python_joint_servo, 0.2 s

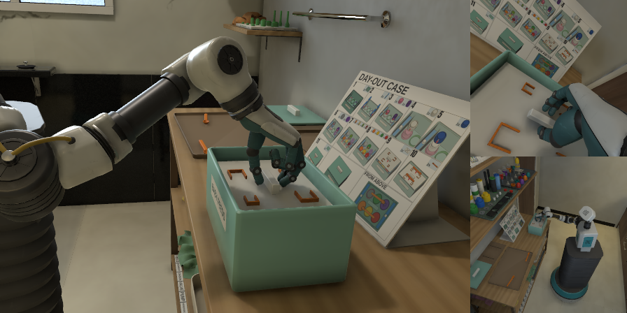R joints 19 52 110 36 -85 34, 500 -461 909, 0 2 -100, 94 -35 -1, 26, tips 15 26 125, 24 68 126, 7 67 125, -10 40 66, -22 40 58. Torso joints 274. Base. Camera 107 -1009 1186, 47 81 -34, 87 -49 4
arm.servo_j([0.337, 0.900, 1.925, 0.637, -1.488, 0.599])
arm.gripper.move(0.026)
arm.move_thumb(0.015, 0.026, 0.125)
arm.move_index(0.024, 0.068, 0.126)
arm.move_middle(0.007, 0.067, 0.125)
arm.move_ring(-0.010, 0.040, 0.066)
arm.move_little(-0.022, 0.040, 0.058)
torso.move(0.274)
base.move(0.000, 0.000, 0.000)

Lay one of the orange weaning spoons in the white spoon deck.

arm.servo_j([0.390, 0.941, 1.948, 0.695, -1.544, 0.607])
arm.move_ring(-0.010, 0.040, 0.065)
arm.move_little(-0.022, 0.040, 0.059)
